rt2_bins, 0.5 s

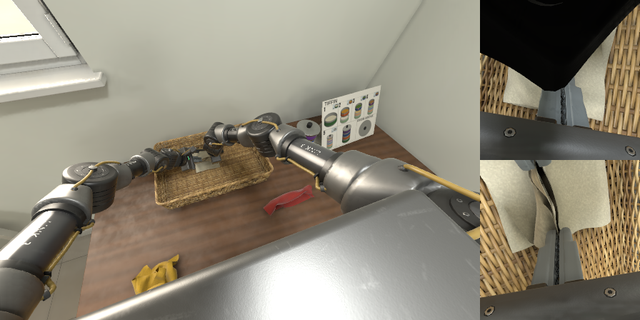R 691 -67 65, 45 1 -89, 89 -2 45, 2. L 690 15 67, 36 -57 -74, -89 2 -45, 2. Base. Camera 120 -24 785, 56 -19 -81, -32 -95 0

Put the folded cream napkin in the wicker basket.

0 112 132 107 130 156 123 255 113 132 108 129 155 123 255 128 128 128
